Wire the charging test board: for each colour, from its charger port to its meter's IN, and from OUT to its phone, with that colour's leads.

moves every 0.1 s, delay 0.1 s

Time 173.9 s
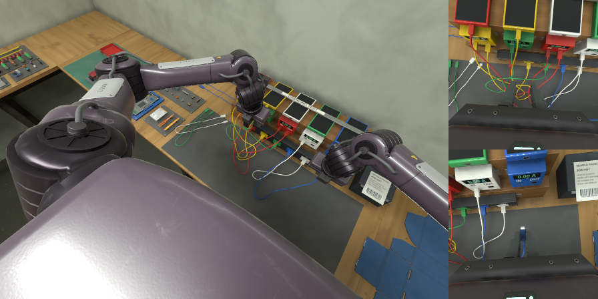C559 R586654320522594526577500436011e606573238 L531644370523593527577500437028e441572342

R519500520 L478500484500500501500
R526504526501500500500 L471500478
R524513525 L470501477
R519520520 L474501479
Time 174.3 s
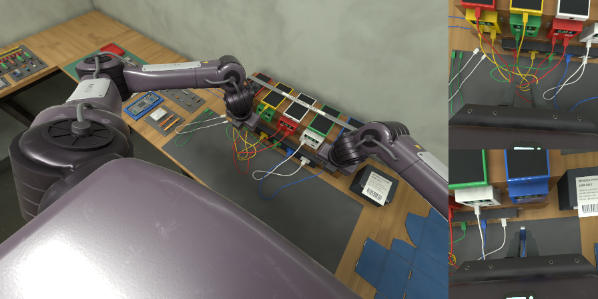C559 R595655330522594526577500436011e604572242 L521644363522594527577500437028e433570340

R512520512 L482501485499500501500
R507515506 L489500490
R503508501
L499499497
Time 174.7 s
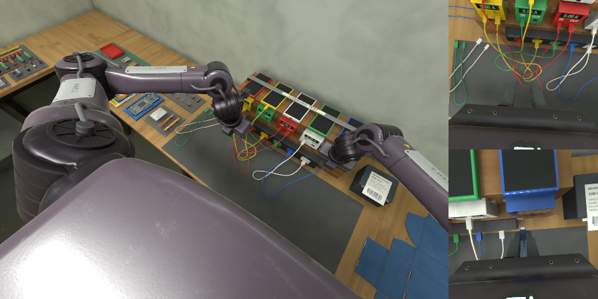C559 R600663335522594526577500436011e600575246 L514645358521594527577500437028e425568337

R500499498
hold
R500499499
R502499503
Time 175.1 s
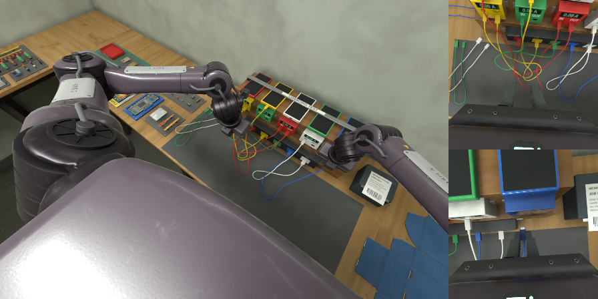C559 R599663335522594526577500436011e599575246 L513645358521594527577500437028e425568337

R504499506
R506499507
R506499507 L500499499
R505498505
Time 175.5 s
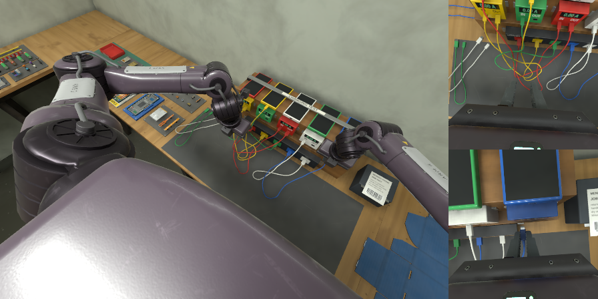C559 R602664338522594526577500436011e598575248 L513645358521594527577500437028e425568337

R503498503
R503499502
R504499502
R504498502
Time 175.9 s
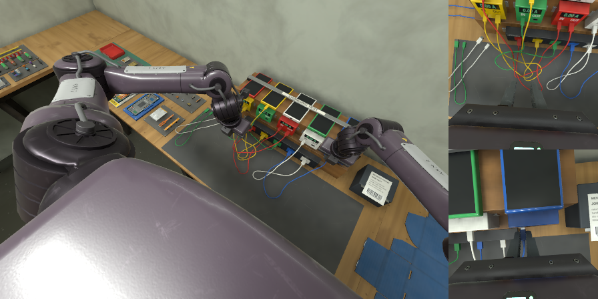C559 R603664340521594526577500436011e596574250 L513645358521594527577500437028e425568337

R505498504
R506499505501501499500
R507499506
R508499507
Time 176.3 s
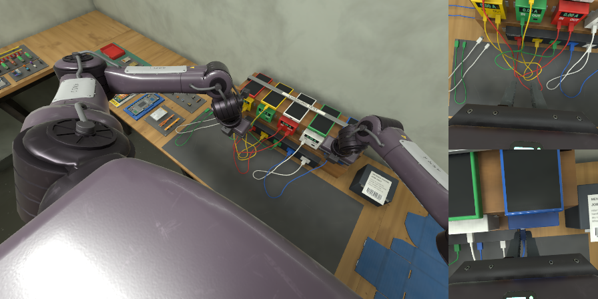C559 R604664342521595525577500436011e595574253 L514645358521594527577500437028e426568338

R509499508
R508499507
hold
hold
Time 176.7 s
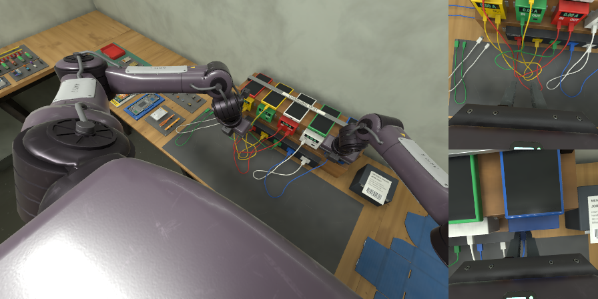C559 R605664343521595524577499436011e594574255 L514645358521594527577500437028e426568338

R503499502503501499511e504497498
R501499499
R500499498
R499497496 L501499498
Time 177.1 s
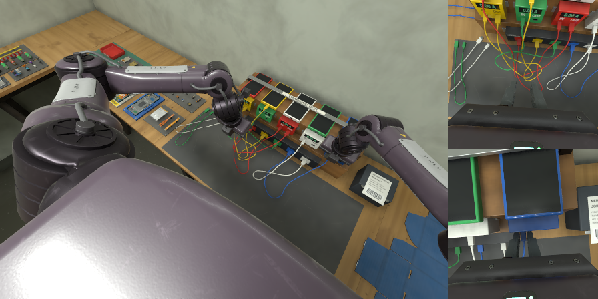C559 R605663342522594526576500436021e594573253 L514645358521594526577500437028e426568337

R496490491 L506498495500502499500
R496481485 L515497491500505499500
R500473471 L531497488500509500500
R506470458 L544498486501512500500
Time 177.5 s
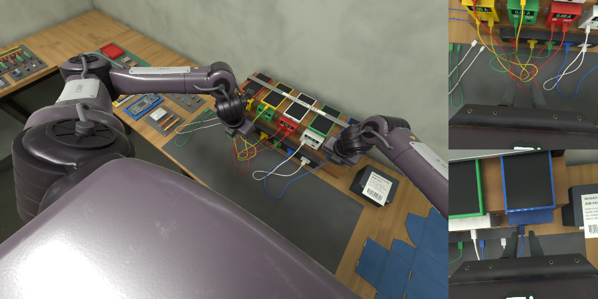C559 R603658337522594527577500436022e599572249 L519644356523594525574499433028e428569337

R513472448501499500500 L547498485501513500500e540511510
R516477444501499500506 L541497487500512500500
R514482448 L528497491500509500500
R511486456e515490463 L515499493500506500500
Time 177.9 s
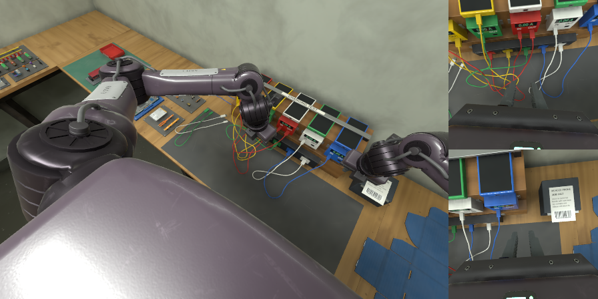C559 R608647316522593529577501436022e612568228 L537644351528594521560500420028e442574342

R507491469500500499500 L506499497
R504494482
R502498491
hold
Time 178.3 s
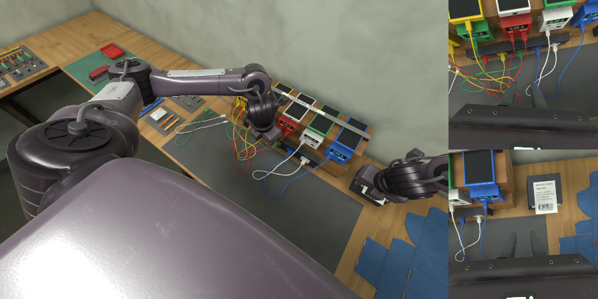C559 R611643305523593529577501436028e618565215 L540644350528594520557500418028e446575342

hold
hold
hold
hold
R499498500
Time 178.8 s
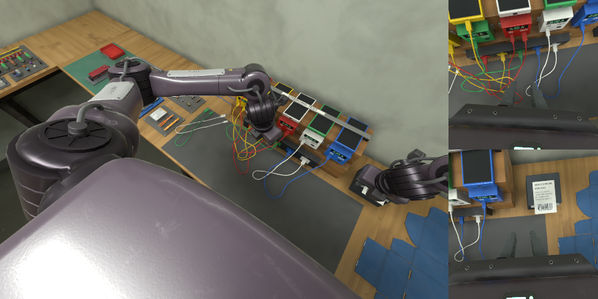C559 R611643304523593528577501436028e617565214 L540644350528594520558500418028e446575342

L499499500
hold
hold
L499499499
hold
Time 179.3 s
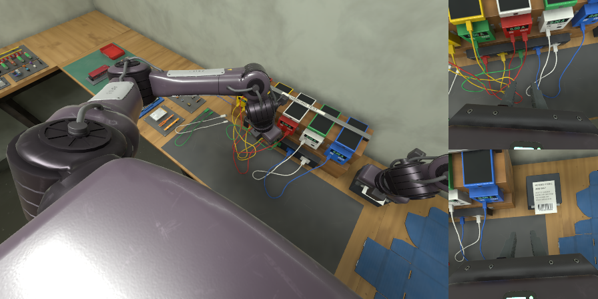C559 R611643304523593528577501436028e617565215 L540644350528594520558500418028e446575342

B500502500
B501507500
B502515500
R497499501 B503524501
R496499502 B504532501
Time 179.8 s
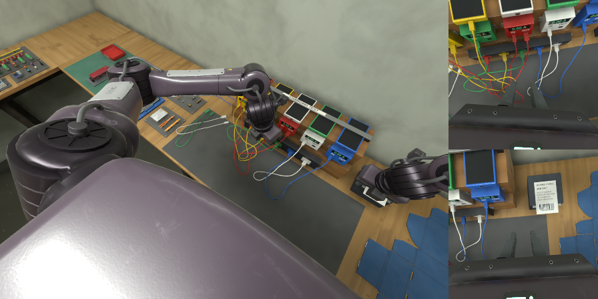C559 R611643305523593529577501436028e616565216 L539644351528594520558500418028e445575343

B506539501
B506544500
B506549500
B507554500
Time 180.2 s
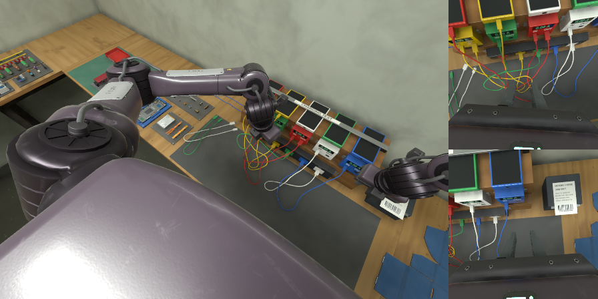C559 R611643305523593528577501436028e617565215 L539644351528594520558500418028e446575342

B508558501
B508560501
B508562501
B508563501
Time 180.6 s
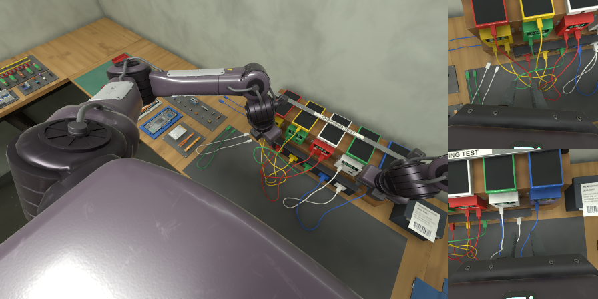C559 R611643305523593529577501436028e617565215 L539644350528594520558500418028e446575343

B508562501
B508560500
B508558500
B507555501
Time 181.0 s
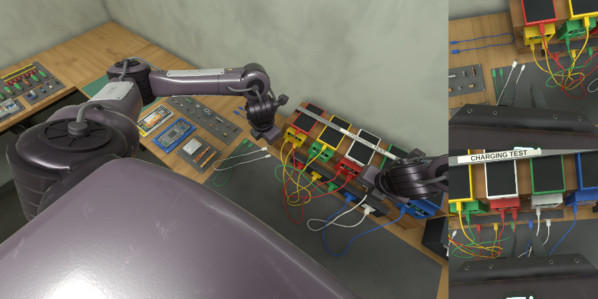C559 R611643304523593528577500436028e618565214 L540644350528594520558500418028e446575342

B507550501
B506544500
B505538500
B504532501
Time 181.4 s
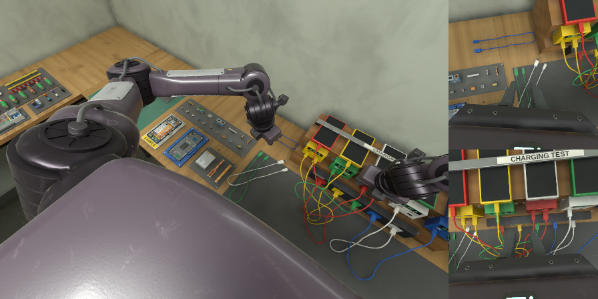C559 R611643304523593528577500436028e618565214 L540644350528594520558500418028e447575341

L501498497 B503525501
B502517500
B501509500
hold
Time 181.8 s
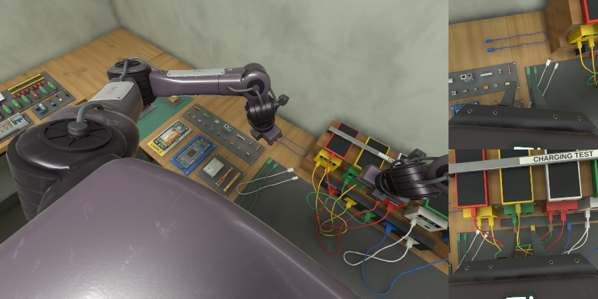C559 R612643304523593528577500436028e618565213 L540644350528594520558500418028e447575341

hold
hold
hold
hold
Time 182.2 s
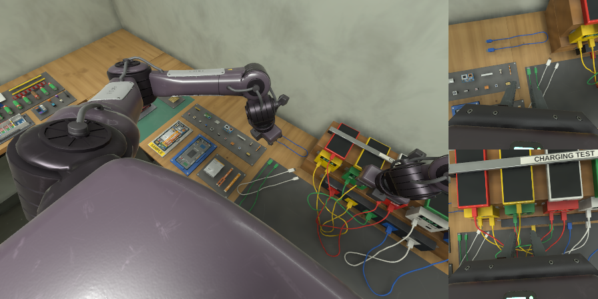C559 R611643304523593528577501436028e617565215 L540643350528594520557500418028e446575343

R492497505500500500497 L496505499500504500500
R484494511500500499500 L493510497500510500500
R472489520 L489516495500515500500
R461487528500502500500 L487520494500518500500
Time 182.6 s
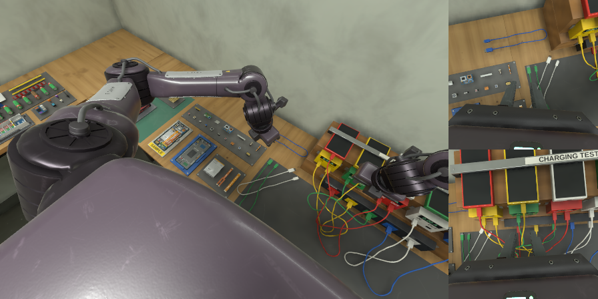C559 R608642307523593528577500436028e617565218 L538646350529594518552500414028e444575342

R456495531499509500500e478501554 L489517496500516500500
R457507530499516500500e470497560 L493510497500511500500
R463521526499520501500e465503554 L497504498
R471532521500522501500e462513544
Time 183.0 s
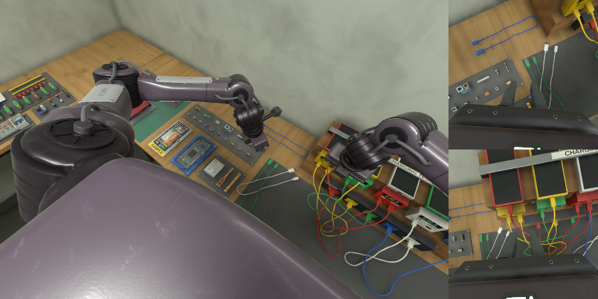C559 R591641320527593524568500427025e608565240 L535653348532594511531500405028e438575340

R476542516500521501500e459530532 L501499498500500500500
R480546513500519501500e457540522
R484546508500516501500e461537513
R488541505501512500500e467529507
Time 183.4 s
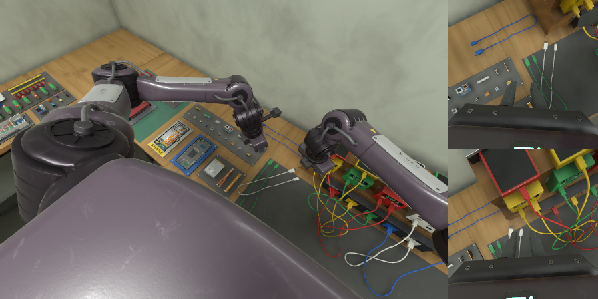C559 R580658329531594514542500409025e591576254 L534653348532594510530500405028e438575340

R493531502501507500500e477522502
R497521500500503500500e486516499
R501510499 L500499498
R501502498
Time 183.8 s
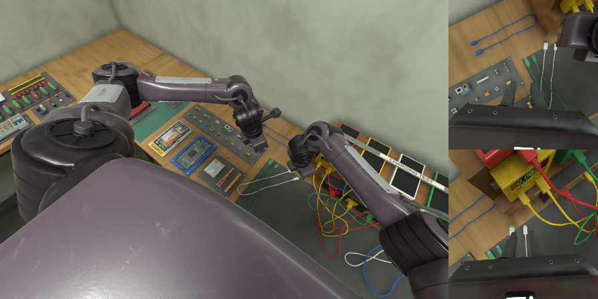C559 R576672331533594510530499405025e581586256 L535653348532594510530500405028e439575340

R501499498501500500500
hold
hold
hold
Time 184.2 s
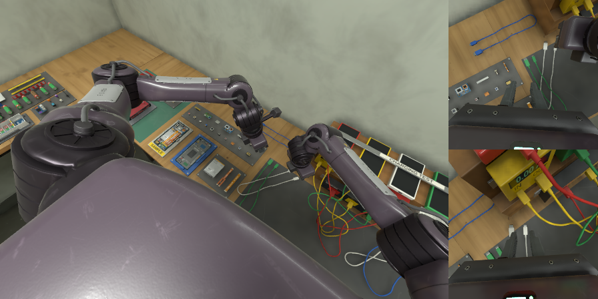C559 R576673331533594510530500405025e580587255 L534653348532594510530500405028e438575340

R500499497
R501499497 L501500498
hold
L501499498
hold
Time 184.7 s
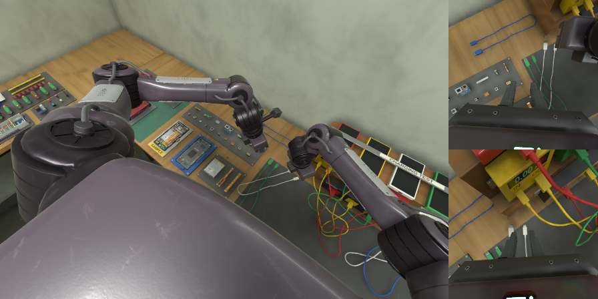C559 R576673330533594510530500405025e581587255 L535653348532594510530500405028e439575340

hold
R500507498500501500500
R501516497e492510497
R502522497500501500500e491514494
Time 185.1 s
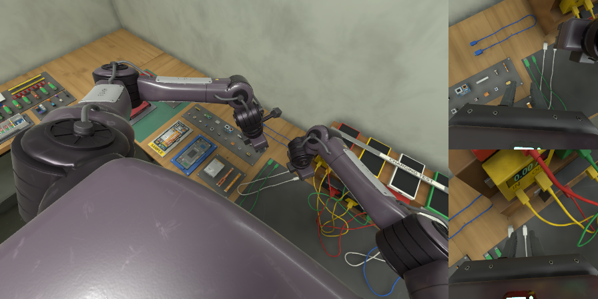C559 R577676330533594510530500404025e580587255 L535653348532594510530500405028e439575340

R503525496501502500500e490512496
R502523497e490508500
R501519498
R500514498
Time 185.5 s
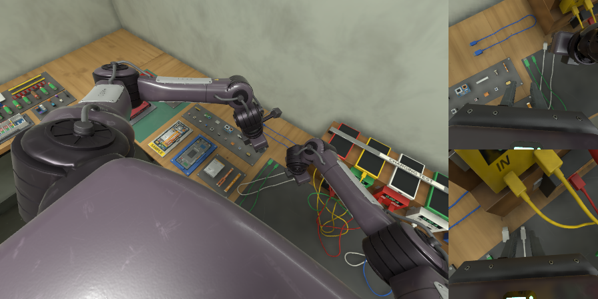C559 R577686330533594509528500404025e577593253 L535653348532594510530500405028e439575340

R500509498500500500500
R500504499
hold
R500500498500500501476
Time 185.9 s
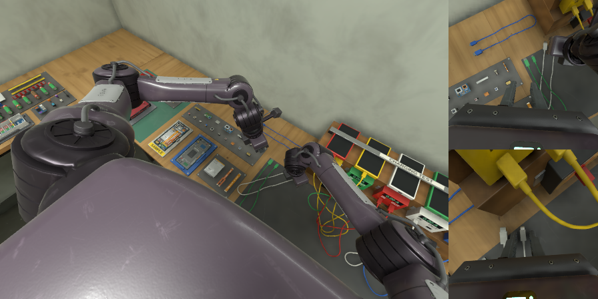C559 R578690330533594509528500404024e574594254 L535653348533594510530500405028e439575340

hold
R500500498500500500500
hold
R500500498
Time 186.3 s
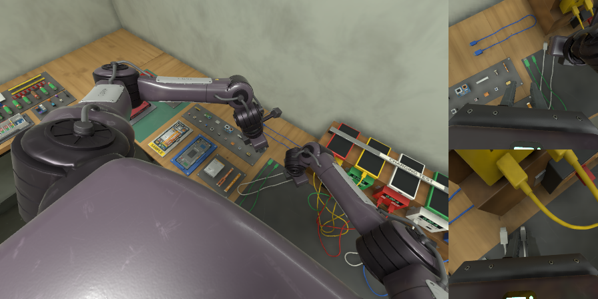C559 R577690330533594509528500404011e574594254 L535653348532594510530500405028e439575340

hold
hold
hold
R500493495500498500500
R500483492500496500500 L501500498
